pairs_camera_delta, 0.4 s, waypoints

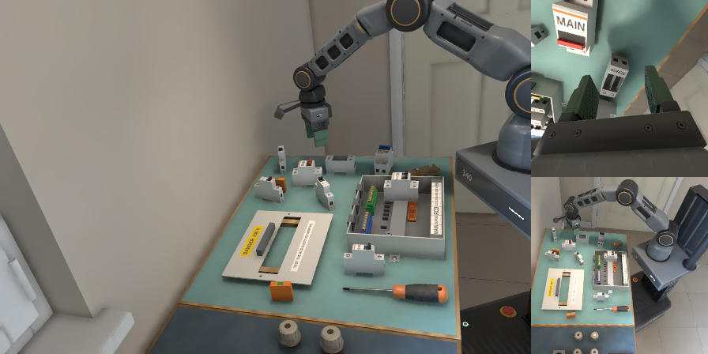R 152 -117 1364, 16 87 47, -23 -43 87, 61. Base. Camera 703, -16 -86 -49

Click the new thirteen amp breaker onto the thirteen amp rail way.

position x=-53 y=-21 z=+71 rotation rx=+2.4 ry=+12.3 rz=+7.2 | base forward=+1 left=+0 turn_left=+0.0
